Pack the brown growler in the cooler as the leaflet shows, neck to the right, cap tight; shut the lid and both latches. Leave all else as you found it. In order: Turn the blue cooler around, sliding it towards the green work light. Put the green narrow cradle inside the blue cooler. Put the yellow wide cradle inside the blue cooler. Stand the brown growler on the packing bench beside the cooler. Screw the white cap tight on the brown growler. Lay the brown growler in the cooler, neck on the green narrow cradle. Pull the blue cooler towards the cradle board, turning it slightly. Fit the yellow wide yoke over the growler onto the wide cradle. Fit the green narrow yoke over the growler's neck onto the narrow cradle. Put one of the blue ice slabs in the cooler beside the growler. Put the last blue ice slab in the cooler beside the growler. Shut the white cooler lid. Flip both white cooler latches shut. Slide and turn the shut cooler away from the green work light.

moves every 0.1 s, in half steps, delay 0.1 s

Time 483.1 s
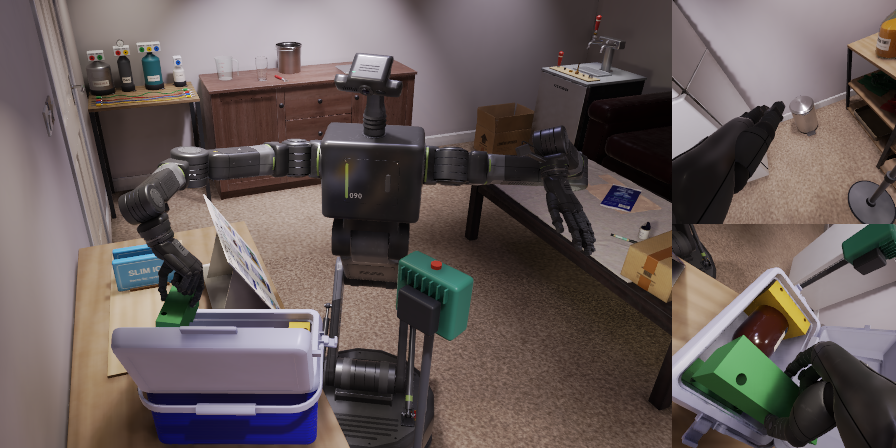C530 R416689498477594475597523496029t516517624i515577625m506545563r490543556l478542551e406647582 L621666528472595488456499590029t555396574i526357597m504347602r483355598l460377585e664662610

hold
hold
hold
R500510498
R500524494502498500500
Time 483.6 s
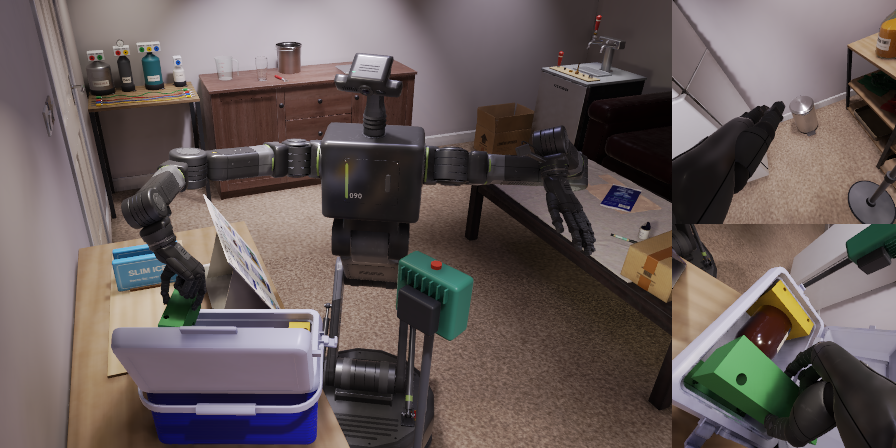C530 R416690498477594475597522496029t516517624i515577625m506545563r490543556l478542551e406648583 L621666528472595488456499590029t555396574i526357597m504347602r483355598l460377585e664662610

R500540494
R497550495501500502500
R496558499
R494560500
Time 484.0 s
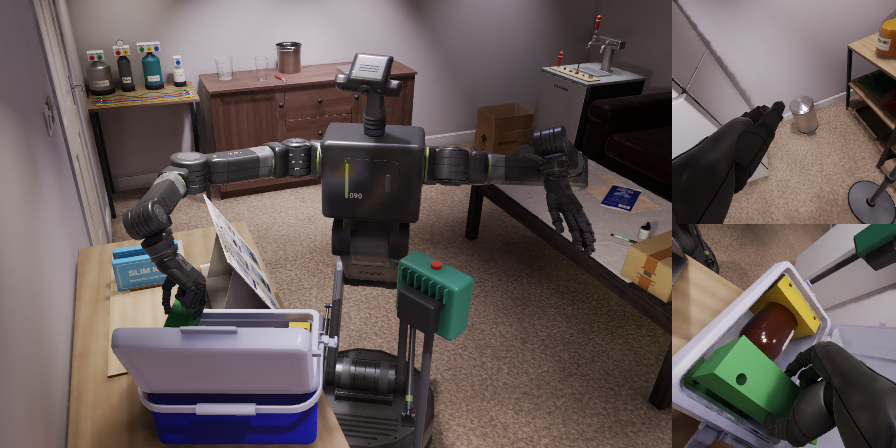C530 R415699496476594476597524497029t516517624i515577625m506545563r490543556l478542551e406652581 L621666528472595488456499590029t555396574i526357597m504347602r483355598l460377585e664662610

R495556503e496518499
R495552503
R497542503
R498532501
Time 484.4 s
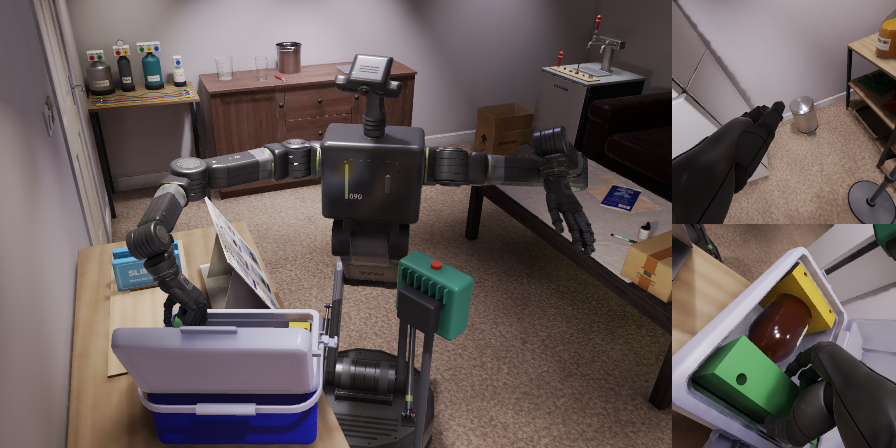C530 R415711497476594476597524497029t516517624i515577625m506545563r490543556l478542551e405656582 L621666528473595488456499590029t555396574i526357597m504347602r483355598l460377585e664663609

R500526502
R500520502
R500512502
hold
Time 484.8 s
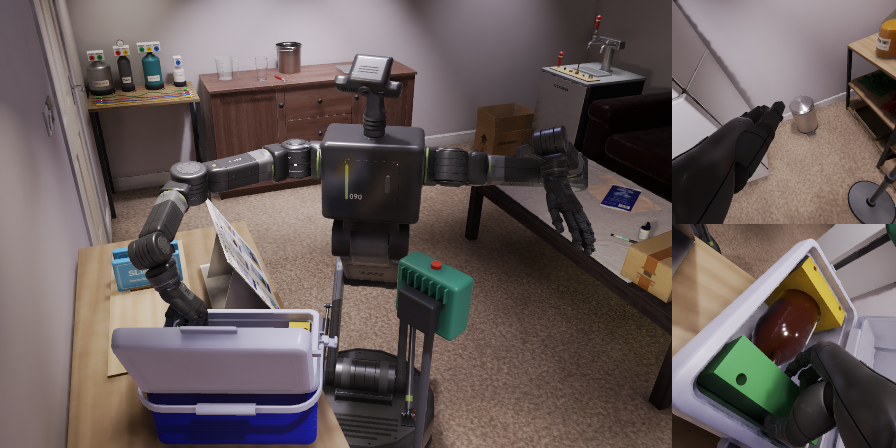C530 R414716497476594476597524496029t516517624i515577625m506545563r490543556l478542551e405658582 L621666528473595488456499590029t555396574i526357597m504347602r483355598l460377585e664662609

hold
hold
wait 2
R500496502
hold
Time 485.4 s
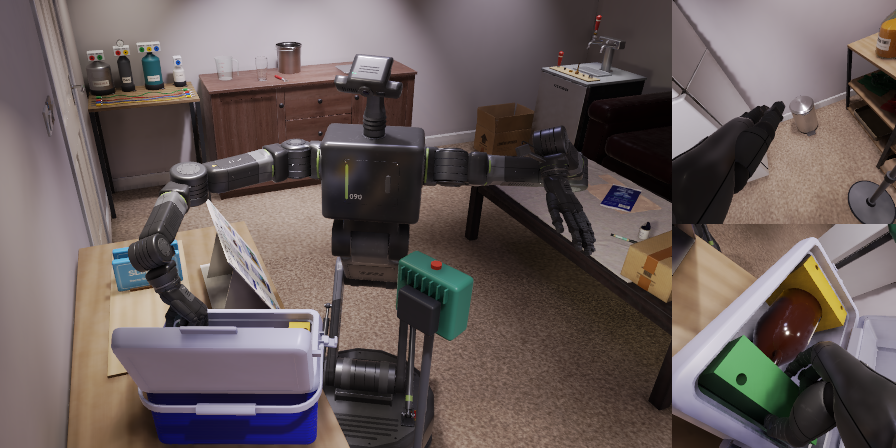C530 R414716497476594476597524497029t516517624i515577625m506545563r490543556l478542551e405658582 L621666528473595488456499590029t555396574i526357597m504347602r483355598l460377585e664662609

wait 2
R500502500
R500506500
R500510500500498498500
R500510502
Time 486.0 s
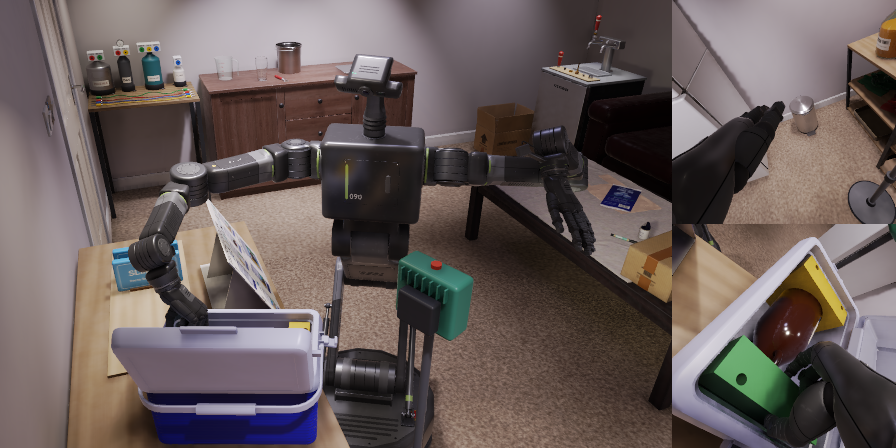C530 R414717497476594476597524497029t516517624i515577625m506545563r490543556l478542551e405659581 L621666528473595488456499590029t555396574i526357597m504347602r483355598l460377585e664662609

R500510502
R500508502
R500506502
hold
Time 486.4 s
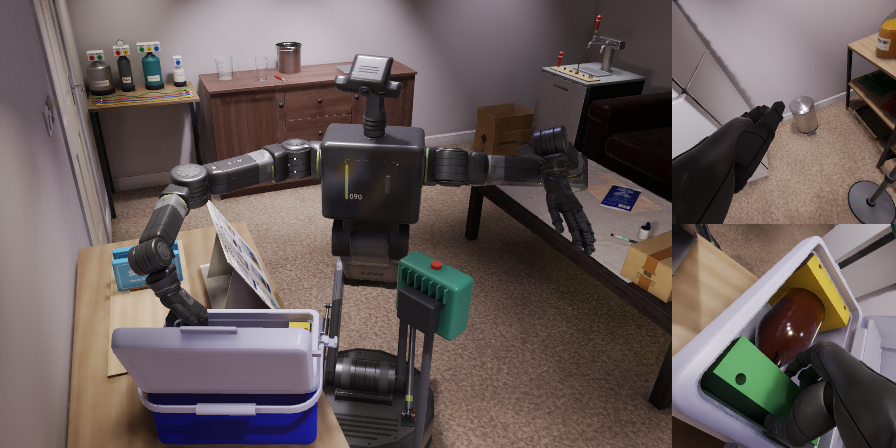C530 R414719497477594476597523497029t516517624i515577625m506545563r490543556l478542551e405660581 L621666528473595488456499590029t555396574i526357597m504347602r483355598l460377585e664662609

R500498500
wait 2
Rt501507499i501493499
Rt501500500i500500501
Rt500499500i500501500
